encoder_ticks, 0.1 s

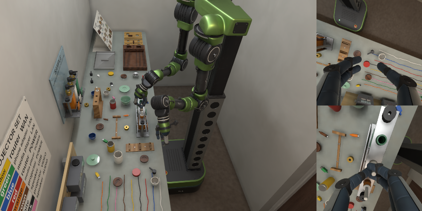R joints -47 -8 113 -20 -69 -151, 379 43 179, 4 0 -100, -94 -33 -3, 0, tips 0 -3 144, 12 3 146, -12 4 145. L joints 31 -14 136 -40 -105 -123, 284 424 276, 0 0 -100, -25 97 0, 36, tips 0 27 145, 12 -26 147, -12 -26 147. Torso joints 829. Base. Camera 465 1187 1288, -13 -71 -69, -99 12 7
1512,1963,3335,1819,1267,324,0,0,-3,144,12,3,146,-12,4,145,2402,1893,3595,1597,856,647,36,0,27,145,12,-26,147,-12,-26,147,829,0,0,2048

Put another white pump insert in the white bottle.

1512,1963,3335,1819,1267,324,3,0,-14,145,12,13,146,-12,14,146,2402,1893,3595,1597,856,647,36,0,27,145,12,-26,147,-12,-26,146,829,0,0,2048
